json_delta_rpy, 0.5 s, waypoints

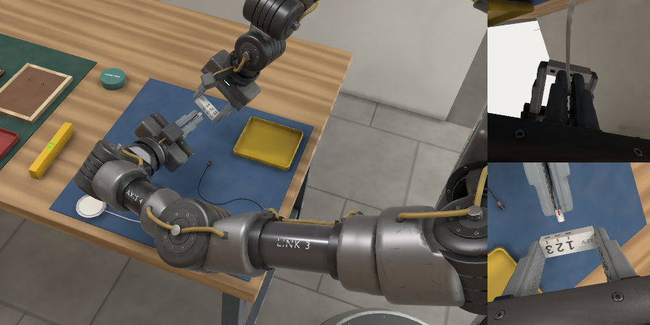R 623 -23 112, 47 9 -88, 88 -9 47, 54. L 630 25 105, -4 -99 -12, 88 -9 47, 5. Camera 147 680 905, 32 -58 -75, -85 -53 5

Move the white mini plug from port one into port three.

{"right": {"position": {"x": -0.1, "y": 0.0, "z": 0.2}, "grip": 0.40}, "left": {"position": {"x": -16.4, "y": -5.0, "z": -9.3}, "grip": 0.00}}
